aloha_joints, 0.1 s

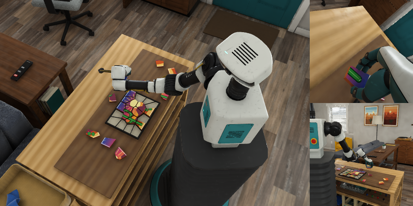R joints 22 21 59 -19 -84 94, 436 -521 80, -1 -1 -100, -16 -99 1, 36, tips 15 19 125, 24 70 126, 7 72 125, -10 42 57, -21 41 52. Torso joints 449. Base. Camera 299 522 1428, -3 -54 -84, -100 4 2
[0.380, 0.359, 1.031, -0.331, -1.460, 1.635, 0.38, 0.015, 0.019, 0.125, 0.024, 0.070, 0.126, 0.007, 0.072, 0.125, -0.010, 0.042, 0.057, -0.021, 0.041, 0.052, 0.449, 0.000, 0.000, 0.000]

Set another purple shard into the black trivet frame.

[0.277, 0.365, 1.196, -0.290, -1.392, 1.442, 0.23, 0.016, 0.032, 0.123, 0.024, 0.064, 0.124, 0.006, 0.065, 0.124, -0.010, 0.042, 0.056, -0.021, 0.041, 0.051, 0.449, 0.000, 0.000, 0.000]
